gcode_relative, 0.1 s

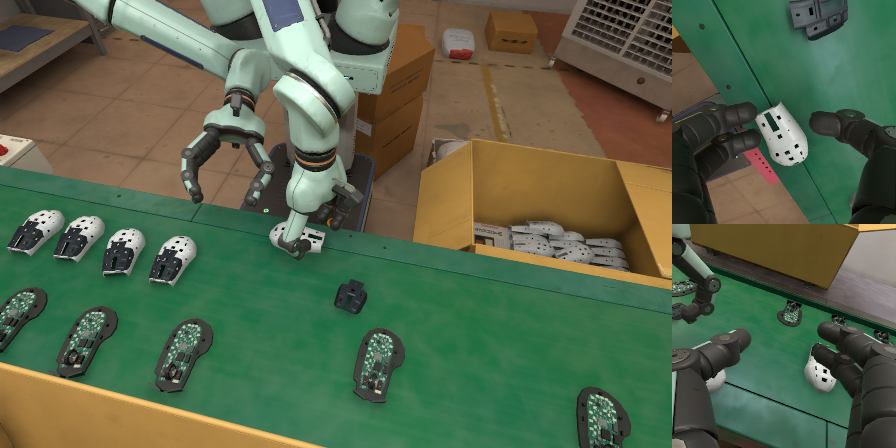R 657 36 116, 93 17 -32, 23 -96 18, 71, tips 0 -48 176, 15 46 178, -15 46 178. L 667 208 55, 1 0 -100, 93 -38 1, 49, tips 0 37 159, 15 -35 161, -15 -35 161. Camera 1076 322 582, -64 -12 -76, -22 98 2

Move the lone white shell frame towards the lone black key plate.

T1 G91 G1 X0.0 Y0.0 Z0.0 A0.0 B0.0 C0.0 S71.9
T2 G91 G1 X-5.6 Y-5.1 Z-0.9 A0.1 B0.1 C4.8 S49.2
